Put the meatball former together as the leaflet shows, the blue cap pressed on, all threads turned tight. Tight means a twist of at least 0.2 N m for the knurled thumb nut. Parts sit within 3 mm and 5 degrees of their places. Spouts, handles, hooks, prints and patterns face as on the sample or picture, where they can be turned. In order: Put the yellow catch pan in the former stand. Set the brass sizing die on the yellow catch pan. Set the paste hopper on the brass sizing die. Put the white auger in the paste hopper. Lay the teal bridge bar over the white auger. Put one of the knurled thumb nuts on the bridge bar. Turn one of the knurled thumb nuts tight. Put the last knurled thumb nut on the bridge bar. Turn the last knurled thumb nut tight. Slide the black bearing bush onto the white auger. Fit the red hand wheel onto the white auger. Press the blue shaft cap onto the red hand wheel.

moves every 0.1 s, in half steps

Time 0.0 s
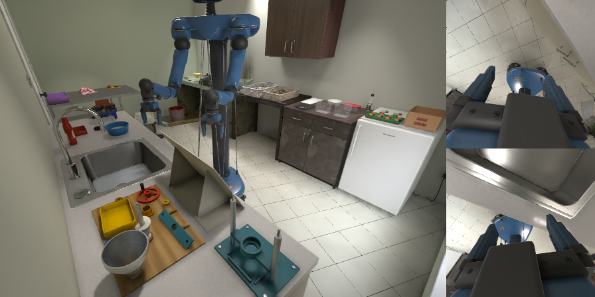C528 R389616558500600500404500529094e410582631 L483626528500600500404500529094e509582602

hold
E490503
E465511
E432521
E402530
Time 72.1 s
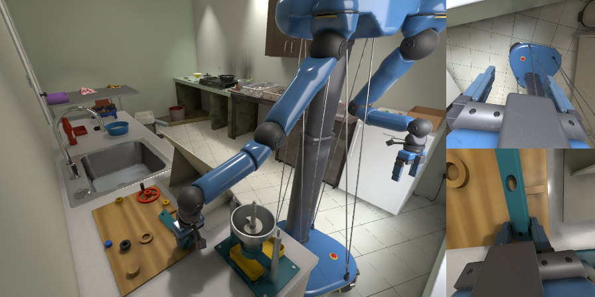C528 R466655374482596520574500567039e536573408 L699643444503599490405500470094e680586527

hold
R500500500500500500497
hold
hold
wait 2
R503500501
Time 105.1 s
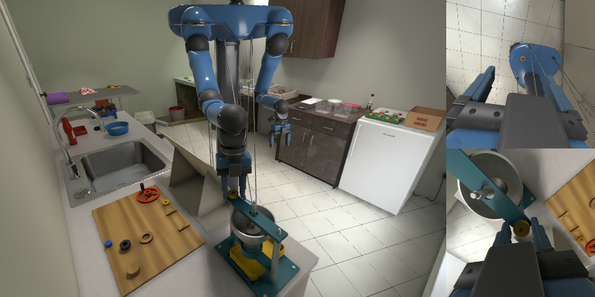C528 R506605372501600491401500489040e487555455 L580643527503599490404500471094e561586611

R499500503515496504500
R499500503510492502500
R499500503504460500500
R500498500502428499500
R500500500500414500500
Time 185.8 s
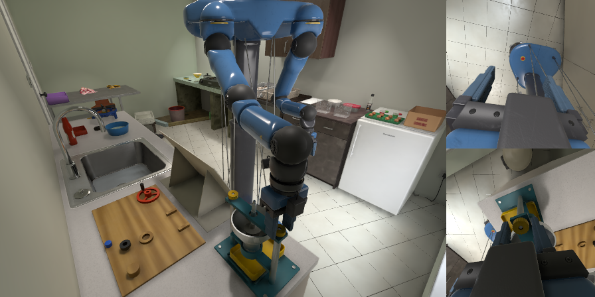C528 R532605340500600500411500454042e513544418 L605643495503599490404500471094e586586579

hold
R500484500
R497470499500500500508
R482464500
R462468505499500498500
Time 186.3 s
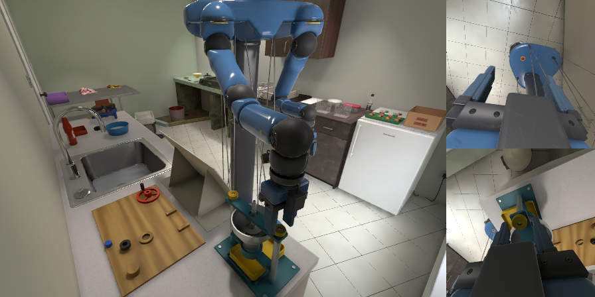C528 R531600340500600500411500454050e513545418 L605643495503600490404500471094e586586579

R435476509496500497500
R414484511495502498500
R402496514496502497500
R400508518496502497500
R400520519496502500500
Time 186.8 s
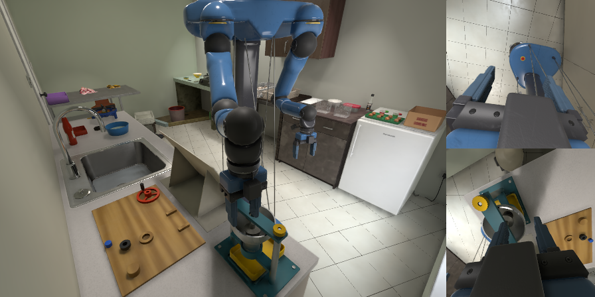C528 R508597343503600496410501456050e500558423 L605643495503600490404500471094e586586579

R403528520496502500500
R403532520496502497500
R403536520496500497500
R406538521495500498500
R407540523
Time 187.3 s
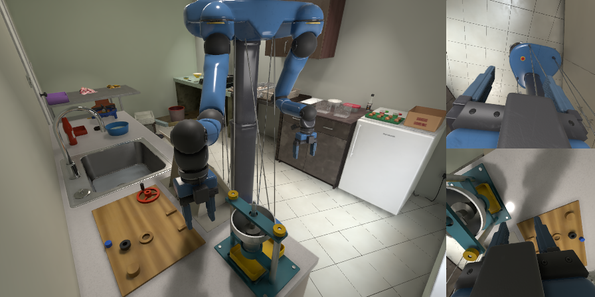C528 R481606349505599491410500456050e486569431 L605643495502600490404500471094e586586579

R407540523496502500500
R408542522495502498500
R411544523495502498500
R410544521495502498500
R410546521495502498500
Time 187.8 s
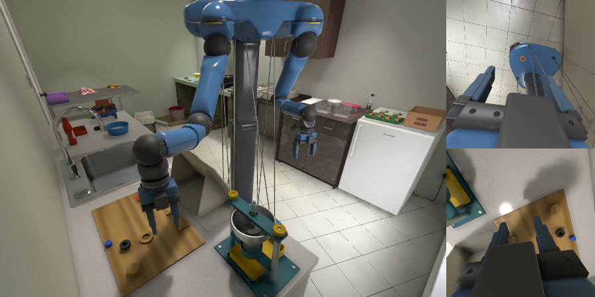C528 R456619355507599487409500458050e475574438 L605643495503599490404500471094e586586579

R410546521495502498500
R411548523495500498500
R412548525495500498500
R413548527495502498500
R417546527495502498500
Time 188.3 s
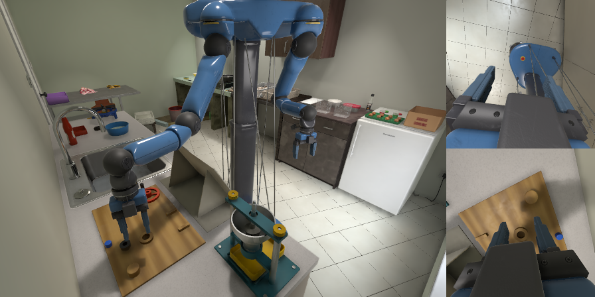C528 R431632362509598482409501459050e463574443 L605643495503599490404500471094e586586579

R428540526495502498500
R441534524495502498500
R459526520496500500500
R473518513
R487508506
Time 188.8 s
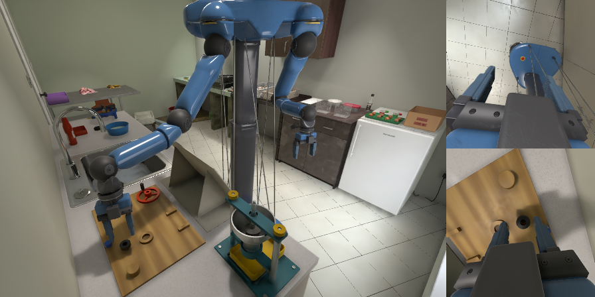C528 R416641368510597478409500459050e456572445 L605642495503599490404500471094e586586579

hold
hold
hold
hold
R500514500499502498500
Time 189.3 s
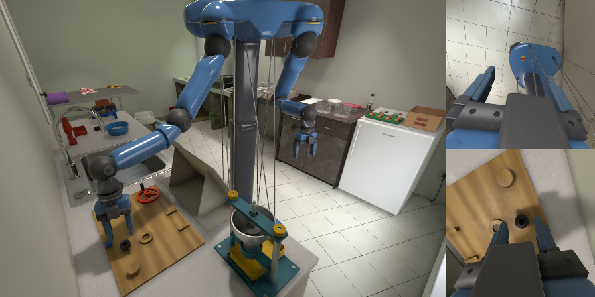C528 R416641368510597478409500459050e456571445 L605643495503600490404500471094e586586579

R502528499
R502538499
R502544499
R500538500
R500526500
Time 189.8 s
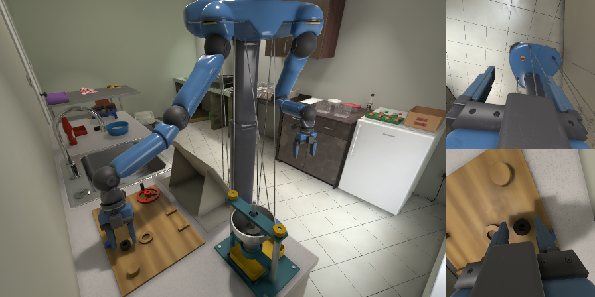C528 R416651368511597478408501460050e453567442 L605643495503599490404500471094e586586579

R498512501
hold
hold
R500498500500500500460
R500498500500500500460
R500500500498500501460
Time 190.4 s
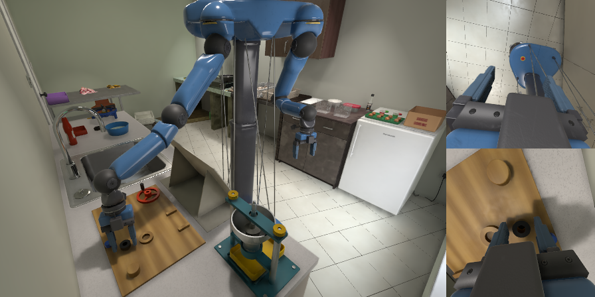C528 R416653368511597477408501460050e453566442 L605643495503599490404500471094e586586579

hold
R501500502500500500460
hold
hold
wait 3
R502488499
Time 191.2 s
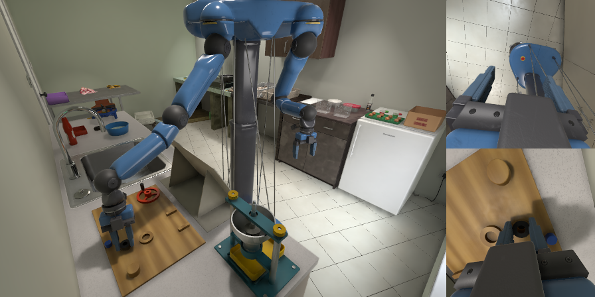C528 R416653368510597477408500460032e453567442 L605643495503599490404500471094e586586579

R504478498
R515472490
R530470483
R543460475
R557452466
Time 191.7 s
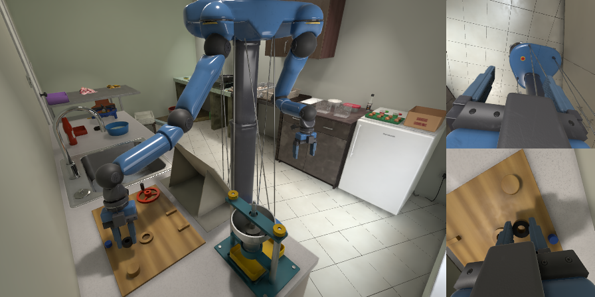C528 R422645364510597477408500460032e458572444 L605642495503599490404500471094e586586579

R566446461499502498500
R572442461
R575442462500502500500
R576442463500504500500
R578444469499504498500
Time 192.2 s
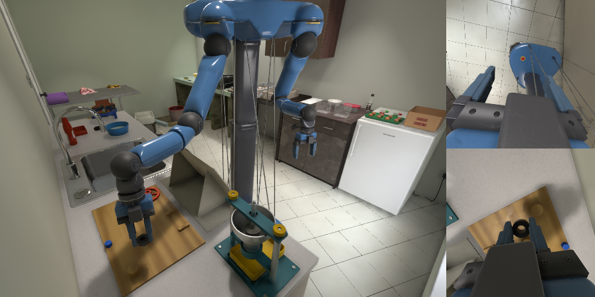C528 R442629353509597476407500462032e468574441 L605643495503600490404500471094e586586579

R581444474499504498500
R583446480500506500500
R585448483500508500500
R587452487502508499500
R589452490502508499500
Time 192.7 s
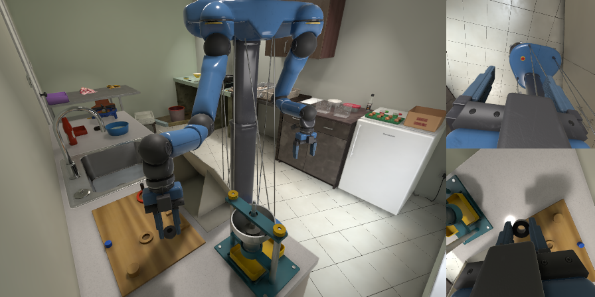C528 R465615348508597476405500468032e479575438 L605643495503600490404500471094e586586579

R590452489500508500500
R590452488500506500500
R587452487500506500500
R585454488500506500500
R574460488500506500500
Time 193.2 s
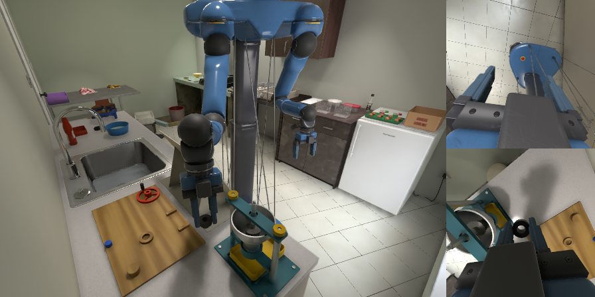C528 R490602345506597475403500475032e490572434 L605643495503600490404500471094e586586579

R562466490
R546476493501502497500
R529486495501502497500
R512492497500502500500
R502496499
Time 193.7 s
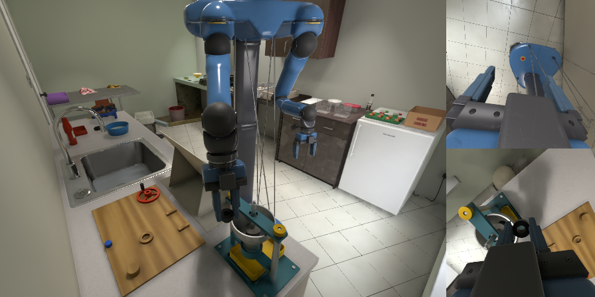C528 R501596343506597476403500478032e496569431 L605643495503600490404500471094e586586579

hold
hold
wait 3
R500502500
hold
hold
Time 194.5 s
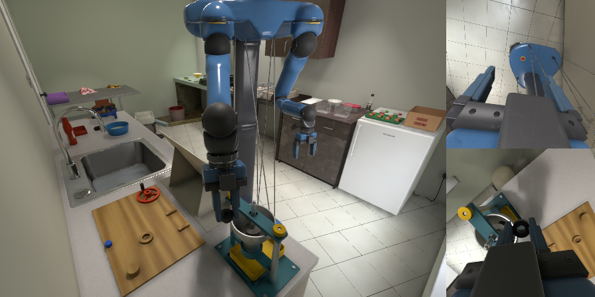C528 R501596343506597475403500478032e496569431 L605643495503600490404500471094e586586579

hold
B496498500
B487494500
R497498504 B474489501
B463485502
B457482502
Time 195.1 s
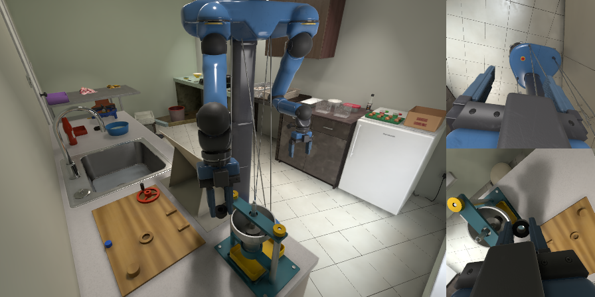C528 R496597349505597476403500477032e489569439 L599643502502600491405499470094e579586587

B458482501
B465485501
B476490501
B490496501
hold
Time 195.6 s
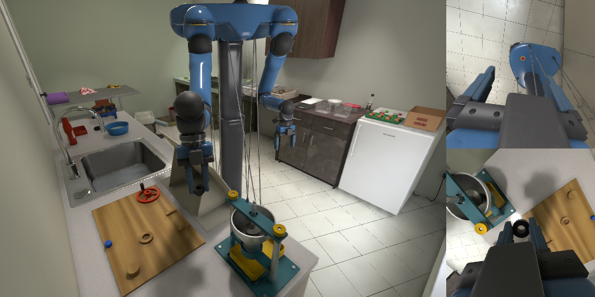C528 R482595366506597475403501477032e477569453 L585642519503599490405500470094e567586602

hold
hold
hold
hold
hold
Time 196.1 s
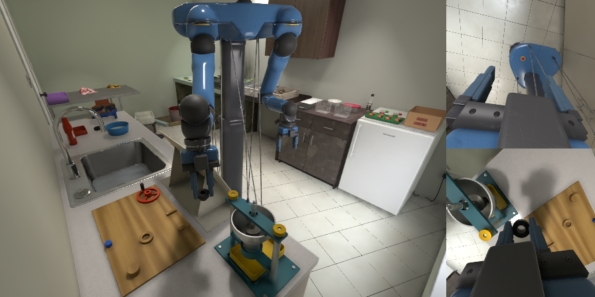C528 R484596364506597476403500477032e478569452 L588643517503600490405500470094e568586601

hold
hold
hold
R518498491
R531490490
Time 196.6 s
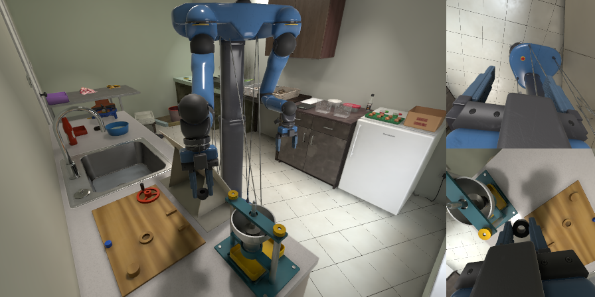C528 R485596363506597476403500477032e479569452 L587643517503600491405500470094e567586601

R549480488500502500500
R567476483500504500500
R585472479498506501500
R596470479497508499500
R593476480499508498500
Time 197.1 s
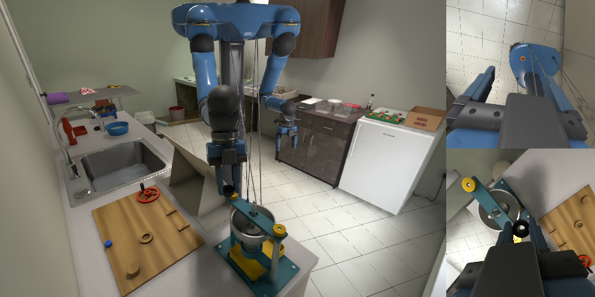C528 R505589359505597475402500481032e489561447 L587642518503599490405500470094e567586601

R582488481500506500500
R558498483500504500500
R539502488
R519510493
R505514497500500500500
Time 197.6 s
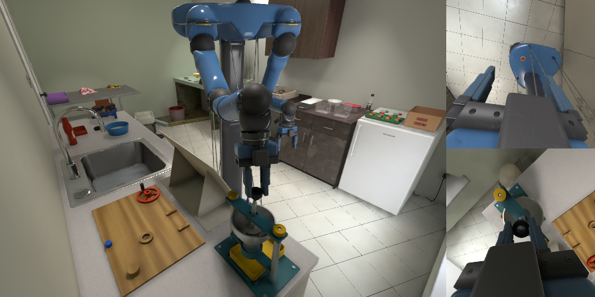C528 R520589354504597475401500485032e497553444 L587643517503599490405500470094e567586601

R500510500
hold
hold
R499500503
hold
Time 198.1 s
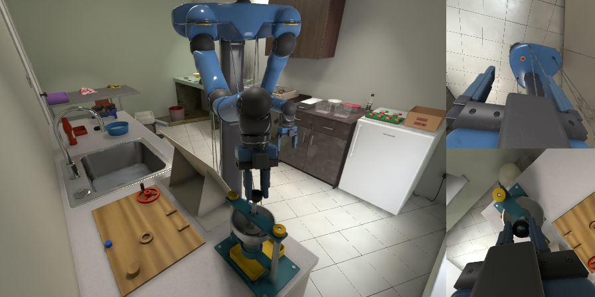C528 R520591355504597475401500485032e497553444 L587643517503600490405500470094e567586601

hold
hold
hold
R499510503
R497520504
R497530504
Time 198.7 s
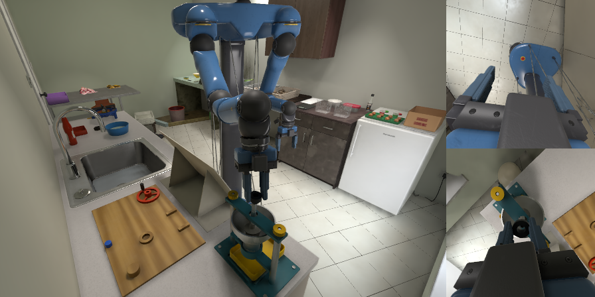C528 R519593355504597475401500485032e497554445 L587643517503600490405500470094e567586601

R498536501
R498540501
R497534499
R500526500
R500520500
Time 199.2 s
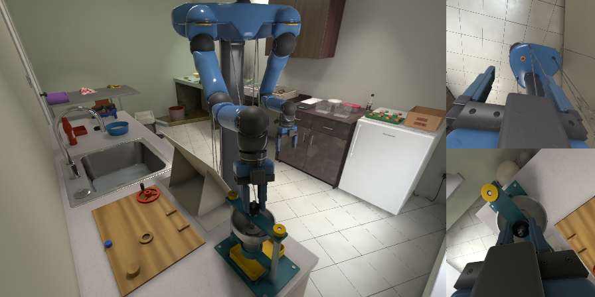C528 R519602355504597475401500485032e496557446 L587643517503600490405500470094e567586601

R500518500
R499520503
R499528503
R500536500
R499538498
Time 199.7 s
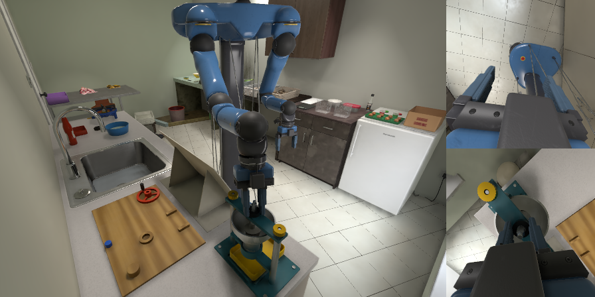C528 R519606355504596474401500485032e496557446 L587642518503599490405500470094e567586601

R500536500
hold
R500530500
R500524500
R500516500
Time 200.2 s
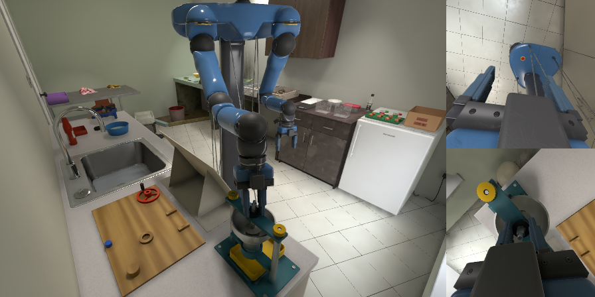C528 R519606355504596474401500485032e496557446 L587643518503599490405500470094e567586601

R500510500
R500506500
R500504500
R500502500
hold
hold
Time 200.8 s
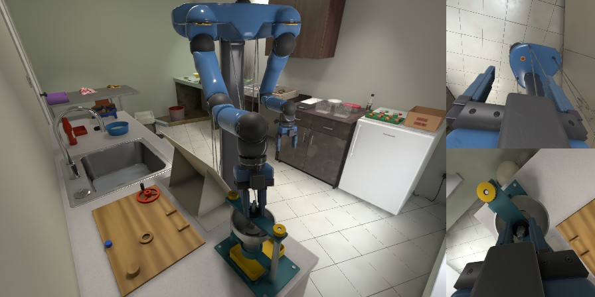C528 R519606355504597475401500485032e496558447 L587642518503599490405500470094e567586601

R500502500502500499515
hold
hold
hold
hold
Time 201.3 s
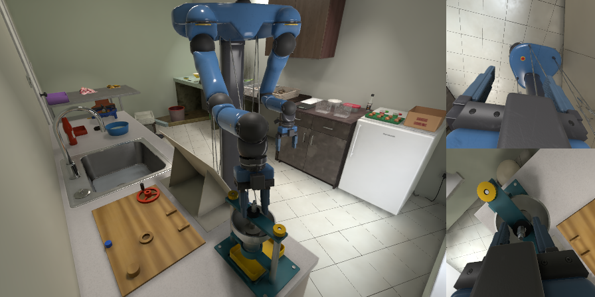C528 R519606355504597475401500485047e496557446 L587643518503599490405500470094e567586601

hold
R498484501
R498468505
R497454508
R496448511500500500495
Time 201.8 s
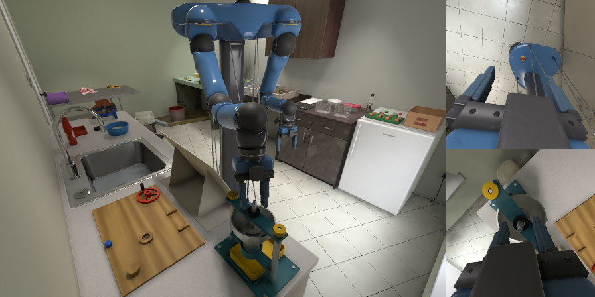C528 R519598356504597475401500485047e496558447 L587643517503600490405500470094e567586601

R487450515497498499500
R471460523496496500500
R447470534491494500500
R429476542488490499500
R419482549488490497500
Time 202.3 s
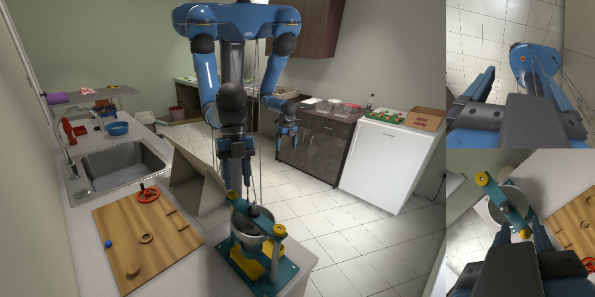C528 R506589365507594468402500479042e490568453 L587643517503600490405500470094e567586601

R414486552487490495500
R413492555485490496500
R416496556486490498500
R417500557488490497500
R417502557487490495500
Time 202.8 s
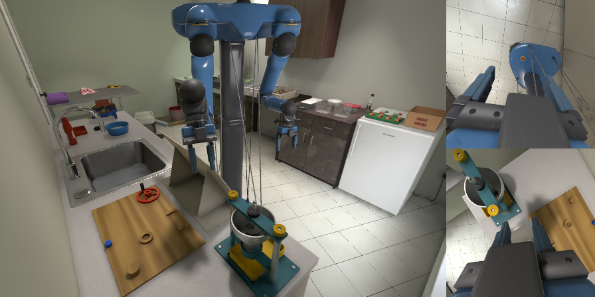C528 R483587380514589456405500470042e476583467 L587643517503600490405500470094e567586601

R417506559487490495500
R419508563489490496500
R422510564489492496500
R425512565489494496500
R425516567489494496500
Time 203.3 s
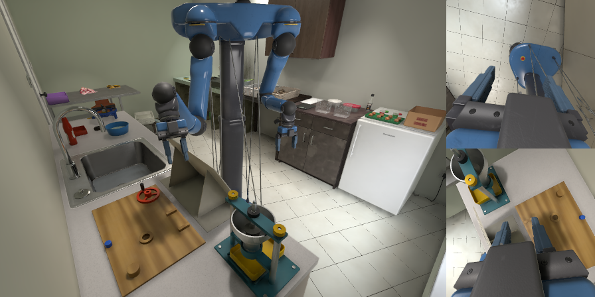C528 R461589398521582447407500462042e466592485 L587642517503600490405500470094e567586601

R426518568489494496500
R429522569491494495500
R431528568491494495500
R432532568491494495500
R434536567491494495500
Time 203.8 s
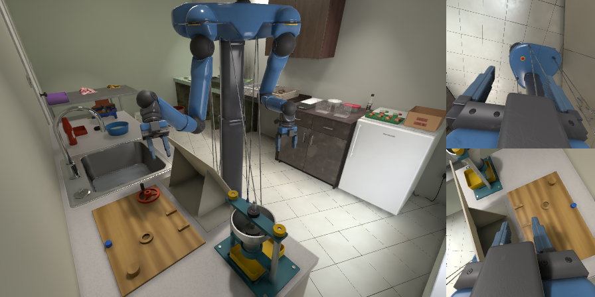C528 R441597417529576441410500457042e463598503 L587643517503599490405500470094e567586601

R435544564491496495500
R436550561492496497500
R438558556494496496500
R442566550494494496500
R445574544494494496500
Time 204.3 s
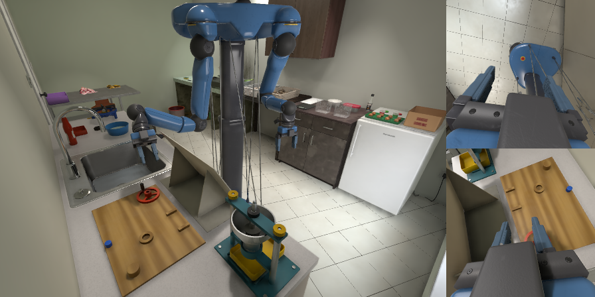C528 R424613433535569437412501452042e465599513 L587643518503599490405500470094e567586601

R448580536494494496500
R454586529495494498500
R458586520496494500500
R468580513497496499500
R475568508497496499500
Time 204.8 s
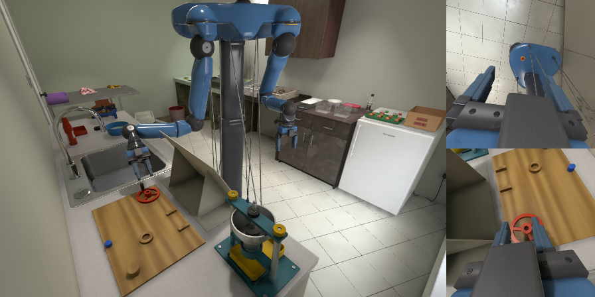C528 R413636439540565436415501447042e461599513 L587642517503599490405500470094e567586601

R484550503
R493532499500498500500
R497514499
hold
R500500500
hold
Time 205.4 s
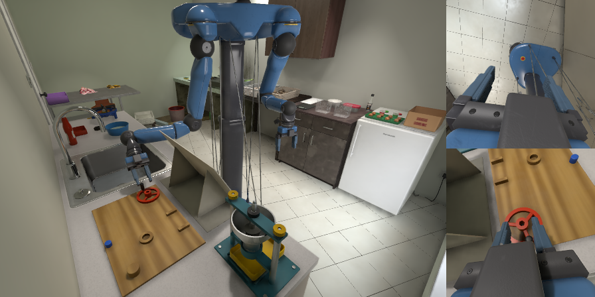C528 R411642439541565436416500446042e458598512 L587643517503599490405500470094e567586601

R502502499
R504510494
R508522489
R510530484
R512536483500502500500
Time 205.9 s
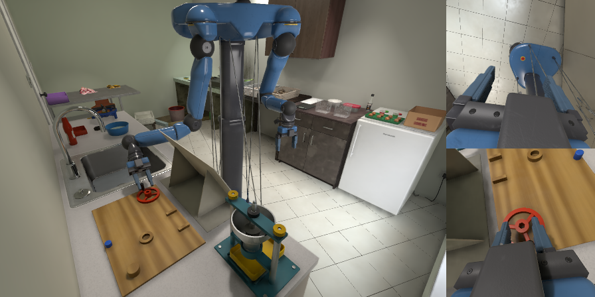C528 R413647436541565436416500446042e458598512 L587643517503599490405500470094e567586601

R510532484
R508522489
R504510494
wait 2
R500500500500500500494
hold
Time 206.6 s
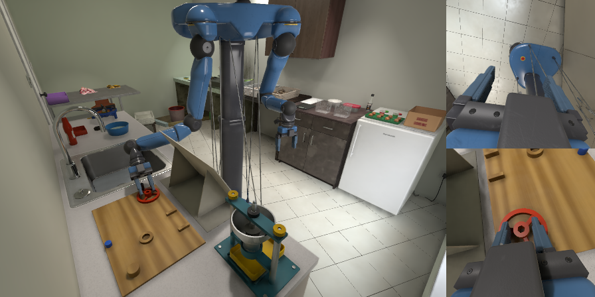C528 R414651434541565436415500447042e458598511 L587643517503599490405500470094e567586601

R500498500500500500494
R501500502500500500494
hold
hold
hold
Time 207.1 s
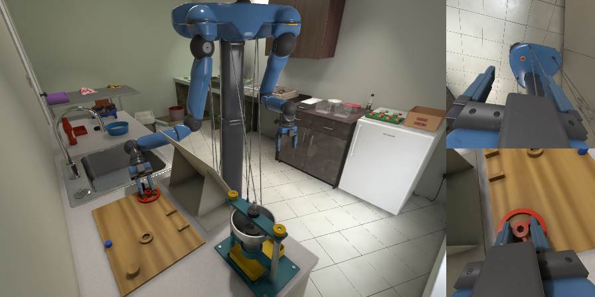C528 R414651434541565436415500447030e459598511 L587643517503599490405500470094e567586601

hold
R500500500500500500494
hold
R500500500500500500494
hold
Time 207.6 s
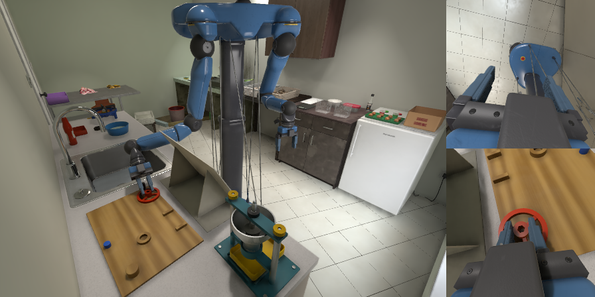C528 R415651434541565436415500447030e459598511 L587643518503599490405500470094e567586601

hold
hold
hold
R500482500
R500464500
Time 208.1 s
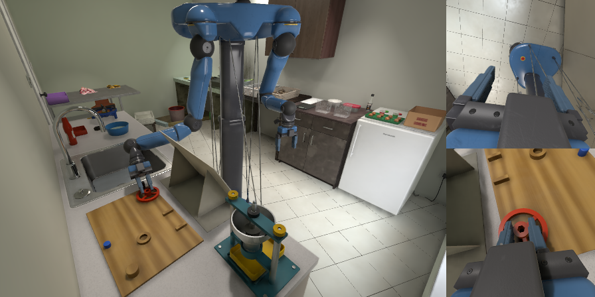C528 R414649434541565436415500447030e459598511 L587643517503599490405500470094e567586601

R503444501
R506428499
R511412499499502498500
R518404500497504499500
R528402498497504499500
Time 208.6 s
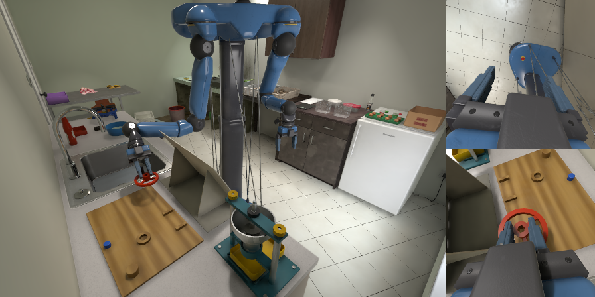C528 R417626434539564434414500449030e462599513 L587643517503599490405500470094e567586601

R536402492496504497500
R544408486496506497500
R551414478498506496500
R557420466499504498500
R559428456497502499500
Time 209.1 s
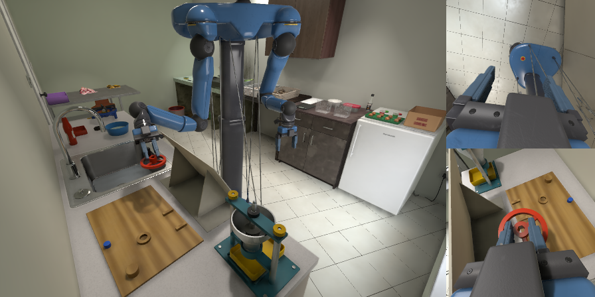C528 R431602428536563432412500453030e466599514 L587643518503599490405500470094e567586601

R561438447497502499500
R562446439499502498500
R563452432
R565460431500500500500
R567466431
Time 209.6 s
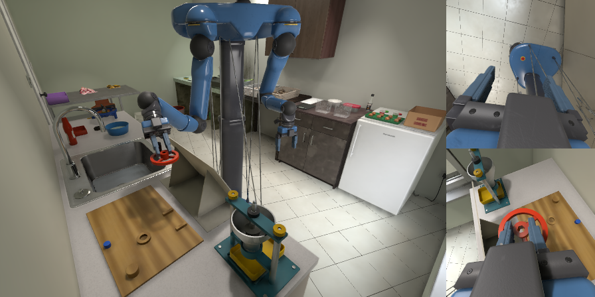C528 R447590412536563431411500454030e465598506 L587643517503599490405500470094e567586601

R568472430500500500500
R570476429
R570480429501500502500
R574484432
R576488433
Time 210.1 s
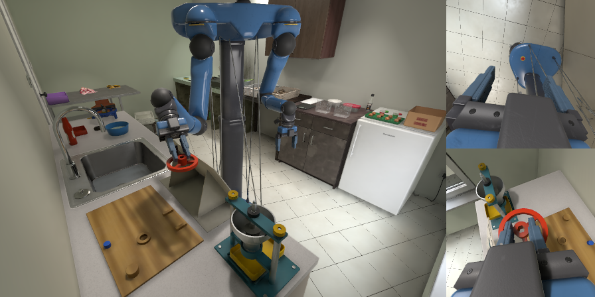C528 R469584391535564432411500454030e466595493 L587643517503599490405500470094e567586601

R577494434502502499500
R578496436
R580498440
R580500440500502500500
R583504441
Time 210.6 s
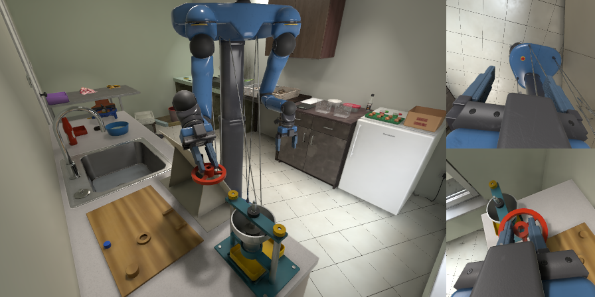C528 R492583373534565432410501456030e473591480 L587643517503599490405500470094e567586601

R583506443498502501500
R583508443
R582508445500502500500
R574508451500504500500
R564510458
